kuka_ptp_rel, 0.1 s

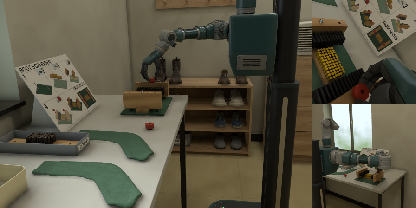R joints 84 77 -88 118 83 -51 8, 487 -232 884, 0 0 -100, 82 57 0, 26, tips 14 27 124, 22 69 126, 4 67 125, -12 61 122, -28 64 110. Torso joints 602. Base. Camera 122 1235 1176, 22 -94 -27, -97 -22 -5

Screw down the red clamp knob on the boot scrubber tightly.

PTP_REL {A1 -0.29, A2 -0.31, A3 0.25, A4 1.44, A5 -4.50, A6 -2.36, A7 8.55}
GRIP(11.0)
